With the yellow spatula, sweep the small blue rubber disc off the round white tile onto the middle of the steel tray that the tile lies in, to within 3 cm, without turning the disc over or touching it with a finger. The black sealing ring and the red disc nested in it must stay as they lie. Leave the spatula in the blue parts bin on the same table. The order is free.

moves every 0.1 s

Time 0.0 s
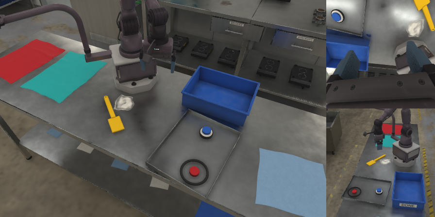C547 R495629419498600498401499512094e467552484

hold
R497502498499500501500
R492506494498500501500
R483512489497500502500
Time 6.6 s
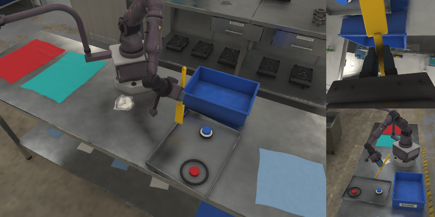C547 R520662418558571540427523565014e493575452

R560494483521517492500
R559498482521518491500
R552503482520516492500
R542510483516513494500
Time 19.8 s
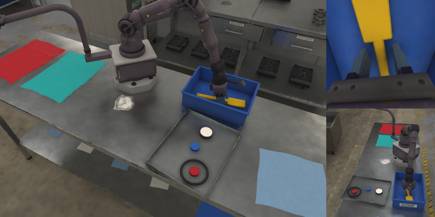C547 R571701453526596491470499405046e525590478

R500492500
R500483500
R500472500
R499465501500500500540
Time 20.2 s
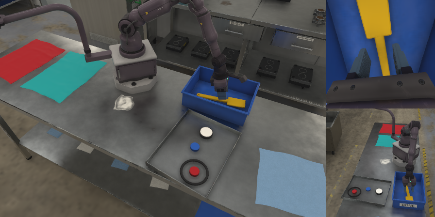C547 R571691453526596491470499405048e522585480

R496460502500500500540e483473512
R492458503500500500536e478470509
R488458505e473470508
R485460505e471471506
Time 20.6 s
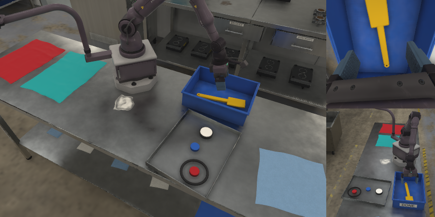C547 R567673455526596491470499405094e513572485

R485463505e470474503
R488470505e475481503
R491480503e483488504
R495489502e491494503
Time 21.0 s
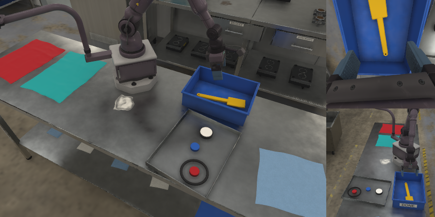C547 R562662456526596491470499405094e502563486

Re497498501
hold
hold
hold
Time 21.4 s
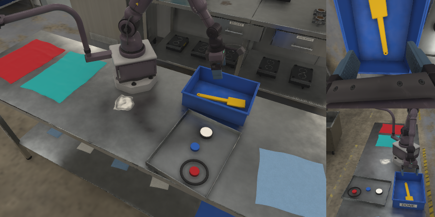C547 R562661457526596491470499405094e501563487

hold
hold
hold
hold
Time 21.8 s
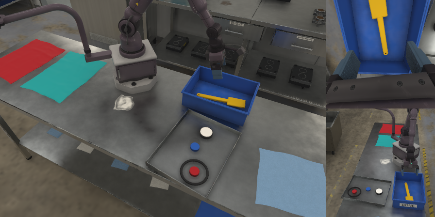C547 R562661457526596491470499405094e501563487

done
